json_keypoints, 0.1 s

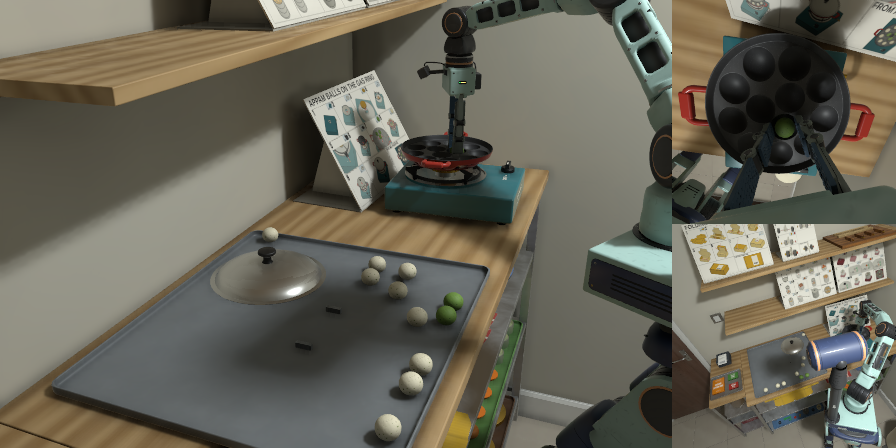R 617 -63 154, -1 0 -100, 82 -58 0, 38. Base. Camera -445 1084 595, 74 -55 -39, -60 -80 -2
{"arm": {"points": [617.8, -62.8, 273.6, 593.3, -46.2, 153.7, 640.9, -79.8, 153.5]}, "base": [0.0, 0.0, 0.000]}

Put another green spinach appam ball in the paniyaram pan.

{"arm": {"points": [617.6, -62.8, 282.6, 593.3, -46.2, 162.7, 640.9, -79.8, 162.5]}}
